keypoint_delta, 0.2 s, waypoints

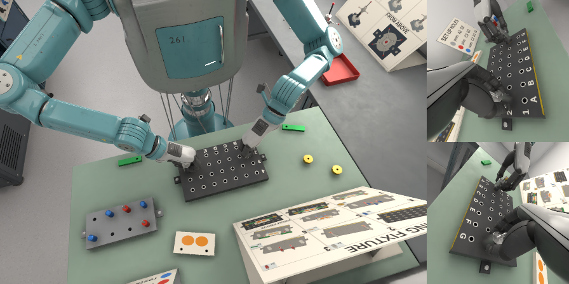R -113 665 304, 0 100 0, 100 0 -8, 18, tips 16 30 124, 24 63 125, 5 62 125. L 91 665 359, 0 100 0, 71 0 70, 18, tips 16 -30 124, 24 -62 125, 7 -62 125. Base. Camera 719, -4 86 50, 100 4 0

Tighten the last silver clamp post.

R500501500516499508483499496t502520493i498489497m500490496 L500500500493500484506500516t502477492i498512496m499511495 B500500500
